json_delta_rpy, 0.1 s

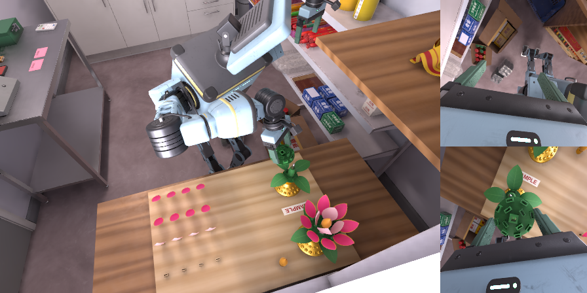R 491 -91 208, 33 8 -94, 23 -97 0, 81. L 212 362 341, 0 0 -100, 0 -100 0, 110. Base. Camera 737 -523 890, -49 34 -81, 65 76 -7

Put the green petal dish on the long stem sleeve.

{"right": {"position": {"x": 14.3, "y": 3.9, "z": -2.5}, "grip": 0.71}}
